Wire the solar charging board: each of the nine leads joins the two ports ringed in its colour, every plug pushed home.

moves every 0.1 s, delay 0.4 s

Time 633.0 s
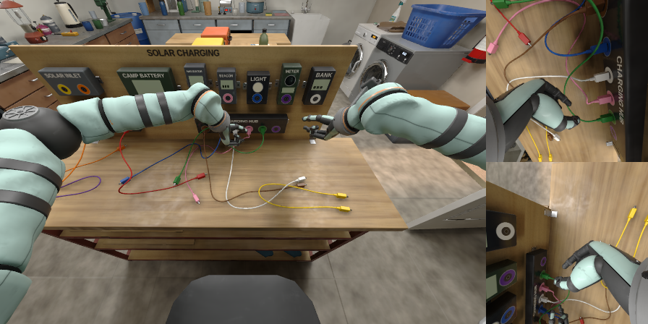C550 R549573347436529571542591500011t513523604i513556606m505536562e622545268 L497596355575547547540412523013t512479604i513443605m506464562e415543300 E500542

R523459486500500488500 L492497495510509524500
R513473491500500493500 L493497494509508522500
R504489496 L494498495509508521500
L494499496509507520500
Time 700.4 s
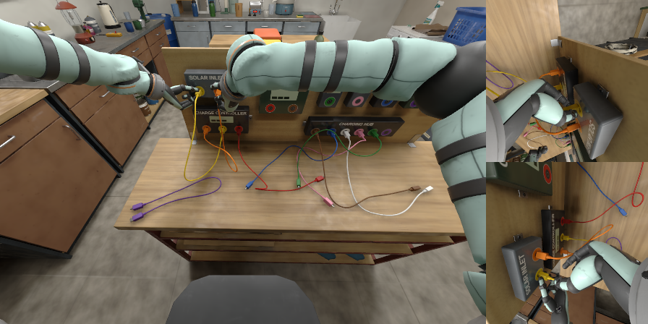C550 R483558354432514572521598500011t513523604i513556605m505536562e577524298 L461567374579502562500400503000t514468604i513450606m505463553e409508284 E500542

R551492488500500491500
R551492489500500491500
R551492489499500491500
R551492488499500491500 Lt502480491i506530484
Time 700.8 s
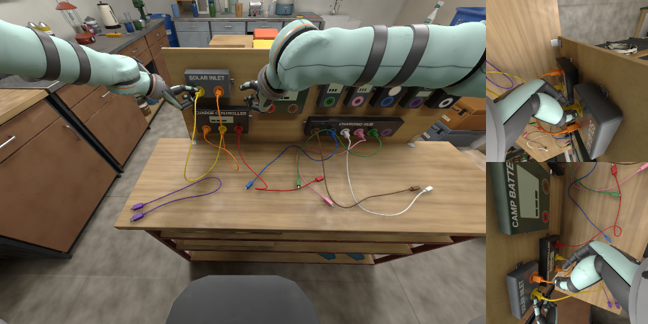C550 R502555350434521572530595500010t513523604i513556605m505536563e590521292 L460567374579502562500400503000t514468604i513450606m505463553e409507284 E500542

R551492488499500492500
R550492489499500492500
R551492489500500491500
R551492489500500491500
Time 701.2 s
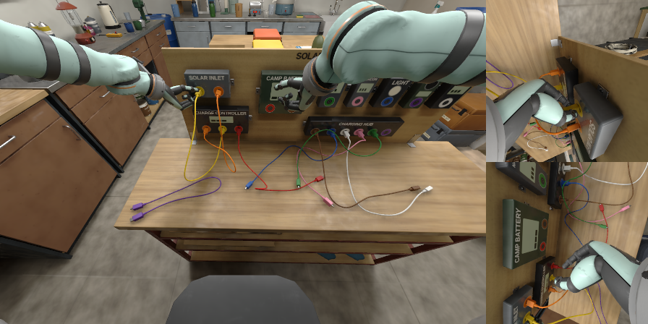C550 R526552345437531571544590500010t513523604i513556605m505536563e608519277 L460567375579502562500400503000t514468604i513450606m505463553e409507284 E500542

R550493489499500491500
R549493489499500492500
R544493490500501493500
R526495493500501495500
